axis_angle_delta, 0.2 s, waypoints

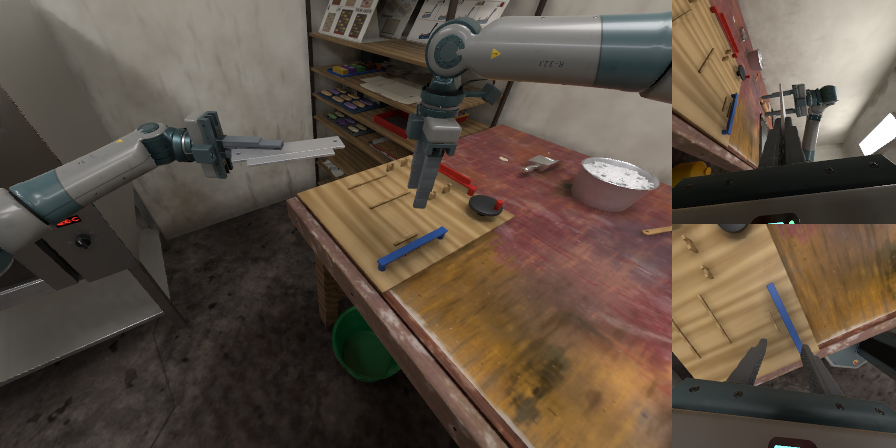R 603 -172 187, -1 1 -100, -100 4 1, 60. L 649 121 263, -8 -100 0, 0 0 100, 5. Base. Head 0 42. Camera 140 1 516, 74 0 -67, 0 -100 0

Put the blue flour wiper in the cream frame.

right position: -0.8 -2.1 -6.7; rotation: -0.01 -0.02 1.00 33.9
left position: 0.0 0.0 -0.1; rotation: -0.63 -0.14 0.76 0.8; gripper: 0.0
base: 0.0 0.0 0.0
head: -0.1 0.0
